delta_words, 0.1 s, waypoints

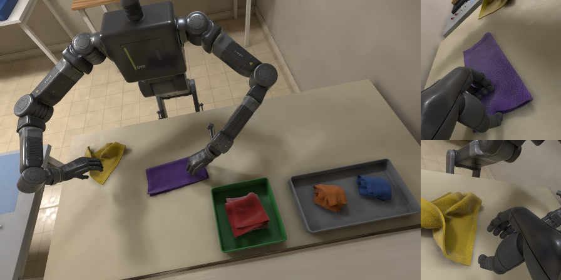R -602 803 329, 4 100 6, 65 -8 76, 46, tips 15 16 124, 21 77 125, 4 78 125, -13 78 122, -28 80 109. L -142 893 371, -5 100 -2, 96 6 27, 42, tips 15 -20 124, 21 -77 125, 4 -77 125, -13 -75 122, -28 -78 110. Base. Camera 910, -9 87 49, 99 10 0

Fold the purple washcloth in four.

R right 0 cw 1 open 1t500501500i500498500m500499500r500499500l500499500 L left 4 down 4 near 1 tipaway 0 close 42t503468490i499519496m500511498r500505500l500506500 B500500500
